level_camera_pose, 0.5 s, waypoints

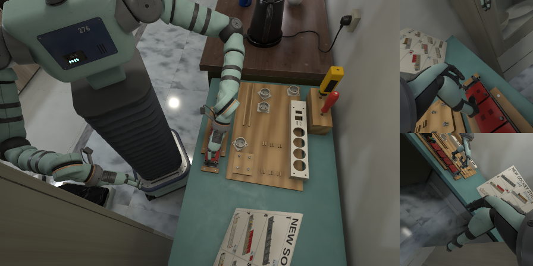R -322 710 225, 0 100 0, 99 0 -10, 81, tips 13 -10 103, 18 89 104, 3 90 105. L -28 761 360, -16 99 4, 20 -1 98, 29, tips 12 -10 91, 13 -68 91, 5 -37 61. Base. Camera 819, -8 86 50, 100 9 0
R419677306500600500599500490081t500500500i500500500m500500500 L493690340484599504520499598029t500500500i500500500m500500500 B500500500

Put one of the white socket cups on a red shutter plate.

R419678306 L493688340484599504520499598030t501501501i500498502m500500503
